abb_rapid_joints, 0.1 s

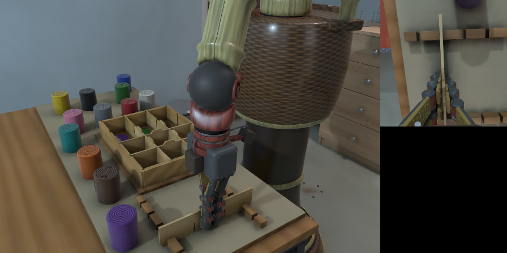R joints -42 49 41 58 0 32 34, 520 435 799, 0 0 -100, 14 -99 0, 3. Torso joints 367. Base. Camera 757 877 1257, -36 -81 -45, -91 41 0
MoveAbsJ [-41.7,48.5,40.8,58.4,-0.5,31.9,34.3], vmax, fine, tool0;
g_MoveTo 2.7;
Set_torso [367.0];
Set_base [0.0,0.0,0.0];

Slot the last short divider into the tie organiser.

MoveAbsJ [-41.7,47.8,40.8,58.8,-0.5,32.2,34.3], vmax, fine, tool0;
g_MoveTo 0.0;
